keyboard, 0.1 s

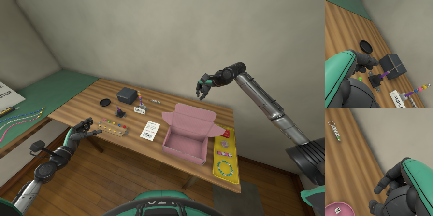R 208 396 457, -5 100 -4, -29 3 96, 4, tips 15 32 123, 16 59 124, 6 43 73, -10 40 65, -21 39 59. L -333 446 298, 68 19 71, 74 -12 -67, 96, tips 15 12 123, 21 -106 124, 4 -106 125, -13 -107 122, -28 -104 102. Base. Head -1 43. Camera 1378, 0 73 68, 100 0 0

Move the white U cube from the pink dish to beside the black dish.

R> d2 f6 s3 k1 q7 j1 z8
